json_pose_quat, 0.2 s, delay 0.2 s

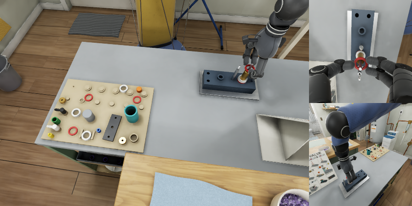R 857 122 130, 0 0 -100, -92 40 0, 27, tips 0 -26 159, 15 23 160, -15 24 160. Base. Camera 1214 -357 704, -47 11 -88, 26 96 -2
{"arm": {"position": [0.857, 0.122, 0.130], "rotation": [0.001, -0.549, 0.836, 0.002], "gripper": 0.027, "thumb": [0.000, -0.026, 0.159], "index": [0.015, 0.023, 0.160], "middle": [-0.015, 0.024, 0.160]}, "base": [0.000, 0.000, 0.000]}

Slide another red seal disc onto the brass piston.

{"arm": {"gripper": 0.012, "thumb": [0.000, -0.020, 0.155], "index": [0.015, 0.019, 0.158], "middle": [-0.015, 0.020, 0.159]}}
